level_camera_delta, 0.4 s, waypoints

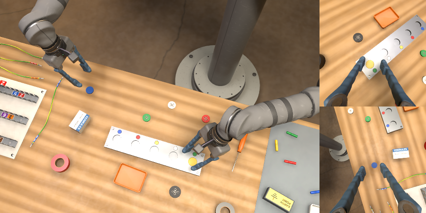R -285 1036 516, 31 94 -15, -44 0 -90, 48. L 99 1103 238, -44 87 -21, -42 1 91, 50. Camera 1147, -1 93 36, 100 1 0

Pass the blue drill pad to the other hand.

R498555498504500507500 L455452567490526497500
